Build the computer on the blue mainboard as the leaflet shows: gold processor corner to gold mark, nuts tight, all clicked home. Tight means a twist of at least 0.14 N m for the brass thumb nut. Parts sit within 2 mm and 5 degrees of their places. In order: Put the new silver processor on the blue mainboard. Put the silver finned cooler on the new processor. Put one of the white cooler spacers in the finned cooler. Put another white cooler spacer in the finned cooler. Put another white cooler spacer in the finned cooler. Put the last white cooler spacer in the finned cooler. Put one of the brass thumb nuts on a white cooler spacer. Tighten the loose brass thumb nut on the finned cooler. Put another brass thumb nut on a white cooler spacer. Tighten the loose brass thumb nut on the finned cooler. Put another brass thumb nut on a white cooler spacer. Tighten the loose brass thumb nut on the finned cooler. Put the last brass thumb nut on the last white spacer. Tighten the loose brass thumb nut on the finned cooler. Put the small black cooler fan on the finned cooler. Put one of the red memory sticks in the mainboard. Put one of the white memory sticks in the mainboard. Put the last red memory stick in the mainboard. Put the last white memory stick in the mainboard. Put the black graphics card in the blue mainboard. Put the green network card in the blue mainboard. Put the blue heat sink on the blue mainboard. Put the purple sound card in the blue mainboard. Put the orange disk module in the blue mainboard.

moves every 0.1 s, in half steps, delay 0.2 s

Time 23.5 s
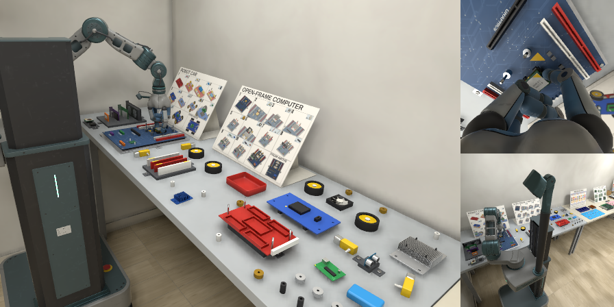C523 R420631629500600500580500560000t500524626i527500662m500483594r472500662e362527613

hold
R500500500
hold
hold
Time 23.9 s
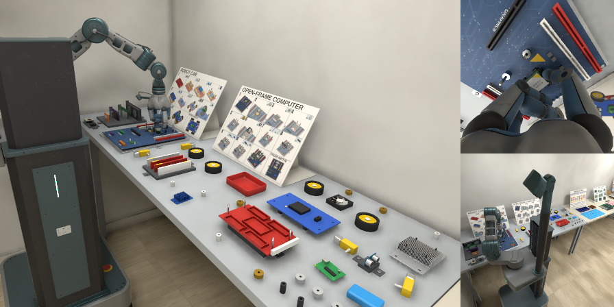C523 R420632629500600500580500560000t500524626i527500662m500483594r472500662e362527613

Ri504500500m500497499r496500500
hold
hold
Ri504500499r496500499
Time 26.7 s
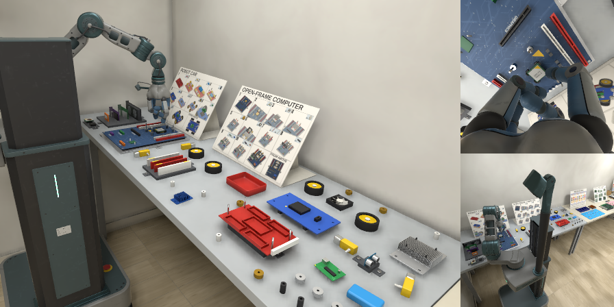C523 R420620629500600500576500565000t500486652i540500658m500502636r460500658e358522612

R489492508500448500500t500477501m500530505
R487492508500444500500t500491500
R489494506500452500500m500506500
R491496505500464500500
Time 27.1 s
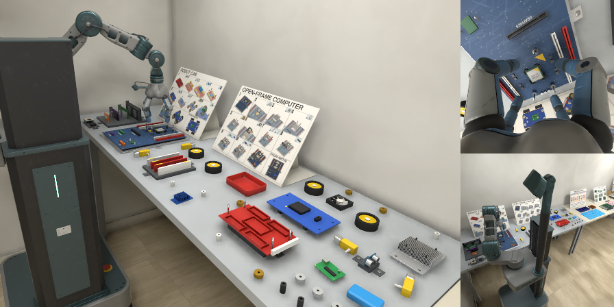C523 R417619630500600500548500588098t500441658i559500657m500558657r441500658e356520612

R494498503500476500500
R496498503500486500500
hold
hold
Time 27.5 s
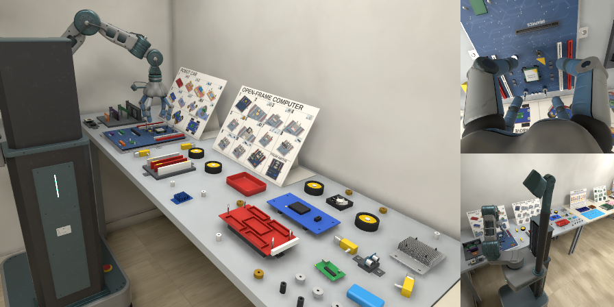C523 R416618631500600500529500596101t500440658i560500657m500560657r440500657e355520612

hold
B496500503
B484500513
B469499526
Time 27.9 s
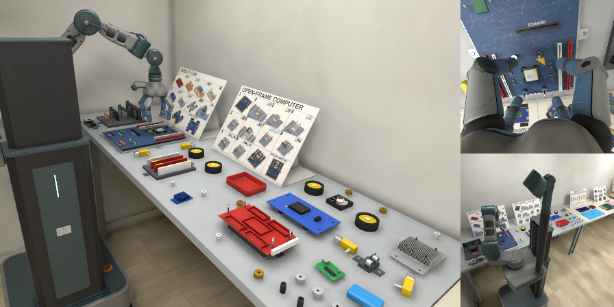C523 R416618631500600500529500596101t500440658i560500657m500560657r440500657e355520612

B457498537
R500500498 B451498540
B452498538
B460499532
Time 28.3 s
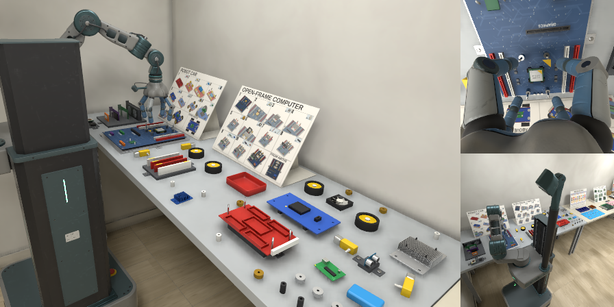C523 R418618626500600500519500598101t500440658i560500657m500560657r440500657e359520601

B474499520
B489500507
R498500502 B495500500
B491500498
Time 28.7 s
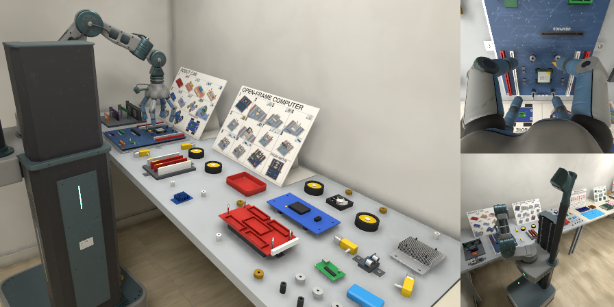C523 R420618622500600500513500599101t500440658i560500657m500560657r440500657e363520594

B484500497
B477500497
B471500497
B466500496
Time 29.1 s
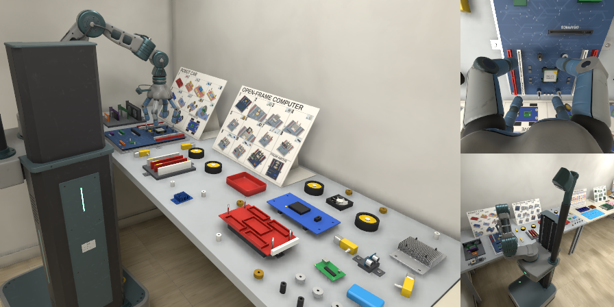C523 R425618617500600500513500599101t500440658i560500657m500560657r440500657e368520589

B461500495
B455500495
B450500494
B445500494
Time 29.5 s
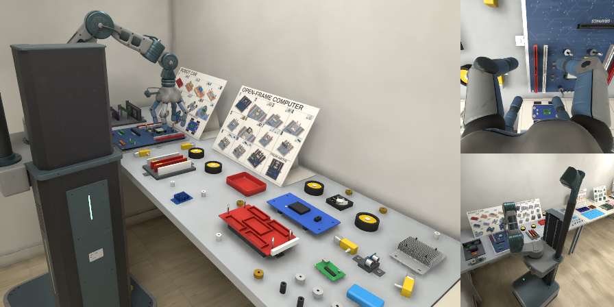C523 R439618604500600500515500599101t500440658i560500657m500560657r440500657e381520577

B441500493
B438500493
B435501492
B433501492
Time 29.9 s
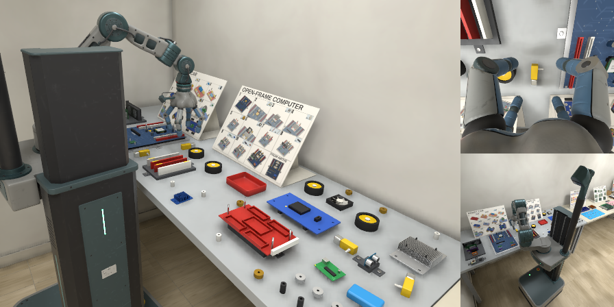C523 R459618584500600500516500599101t500440658i560500657m500560657r440500657e401520558

B431500494
B429500494
B429501492
R502500500 B429501491
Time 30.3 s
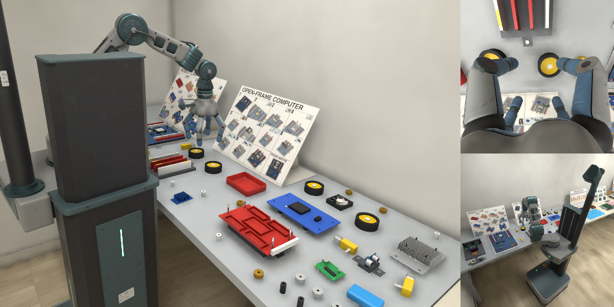C523 R482618560500600500518500598101t500440658i560500657m500560657r440500657e423520535

B429500494
B430500494
B432501492
B434501492
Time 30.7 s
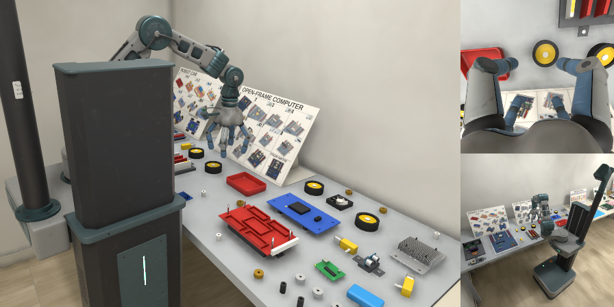C523 R505618535500600500521500598101t500440658i560500657m500560657r440500657e446520511

B437500495
B440500495
B444500493
B448500493
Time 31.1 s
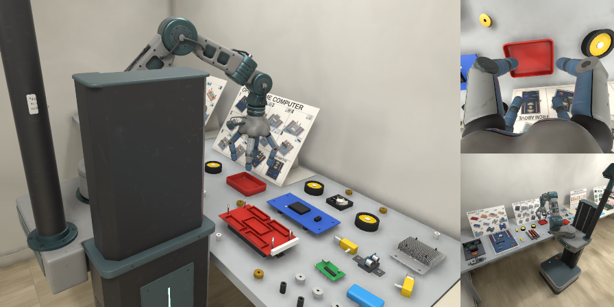C523 R525618511500600500523500597101t500440658i560500657m500560657r440500657e466520489

B453500495
B458500495
B464500496
B470500496
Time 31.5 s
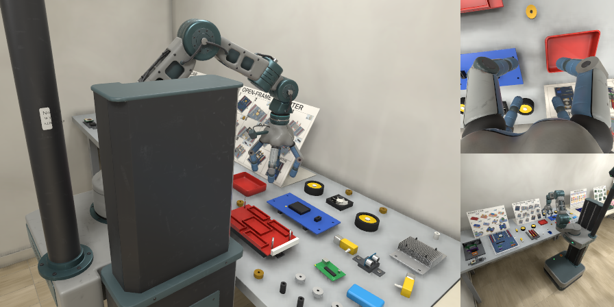C523 R541618493500600500525500597101t500440658i560500657m500560657r440500657e480520472

B475500497
B481500498
B488500499
B495500500
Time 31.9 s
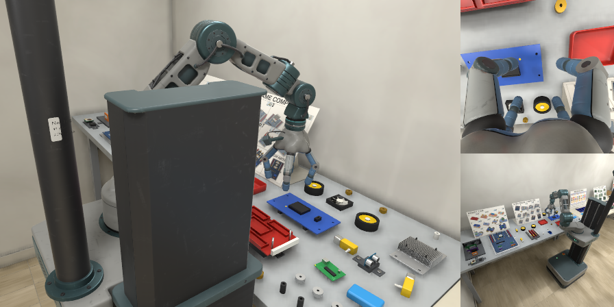C523 R549618483500600500525500597101t500440658i560500657m500560657r440500657e488520462

B499500497
B502500489
B504500477
B505500466
